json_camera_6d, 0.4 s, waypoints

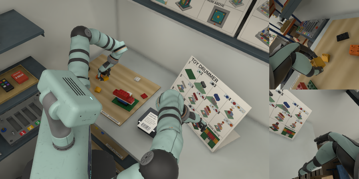R 207 150 981, -1 69 73, 100 -6 7, 81, tips 13 -10 103, 18 89 104, 3 90 105. L -173 -72 1489, -1 68 73, 84 -39 37, 26, tips 13 -20 104, 17 -58 105, 4 -58 105. Base. Camera 1140, 1 -69 -73
{"right": {"position": [0.207, 0.150, 0.981], "rotation": [-0.095, -0.723, 0.684, 0.995, -0.060, 0.075], "gripper": 0.081, "thumb": [0.013, -0.010, 0.103], "index": [0.018, 0.089, 0.104], "middle": [0.003, 0.090, 0.105]}, "left": {"position": [-0.173, -0.072, 1.489], "rotation": [-0.537, -0.623, 0.569, 0.843, -0.389, 0.370], "gripper": 0.026, "thumb": [0.013, -0.020, 0.104], "index": [0.017, -0.058, 0.105], "middle": [0.004, -0.058, 0.105]}, "base": [0.000, 0.000, 0.000]}

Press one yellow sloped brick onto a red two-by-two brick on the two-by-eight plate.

{"right": {"position": [0.207, 0.150, 0.981], "rotation": [-0.095, -0.723, 0.684, 0.995, -0.060, 0.075], "gripper": 0.081, "thumb": [0.013, -0.010, 0.103], "index": [0.018, 0.089, 0.104], "middle": [0.003, 0.090, 0.105]}, "left": {"position": [-0.124, -0.035, 1.433], "rotation": [-0.756, -0.479, 0.445, 0.654, -0.548, 0.521], "gripper": 0.011, "thumb": [0.015, -0.041, 0.097], "index": [0.017, -0.043, 0.101], "middle": [0.004, -0.050, 0.102]}, "base": [0.000, 0.000, 0.000]}
